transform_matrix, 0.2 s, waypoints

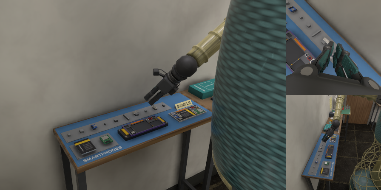R 610 -300 84, 62 14 -78, 23 -97 1, 10. Camera -2 550 636, 55 -70 -46, -78 -62 2
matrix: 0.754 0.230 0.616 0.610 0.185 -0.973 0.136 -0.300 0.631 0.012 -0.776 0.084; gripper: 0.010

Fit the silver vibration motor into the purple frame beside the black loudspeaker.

matrix: 0.715 0.379 0.587 0.610 0.301 -0.925 0.231 -0.273 0.631 0.011 -0.776 0.084; gripper: 0.009
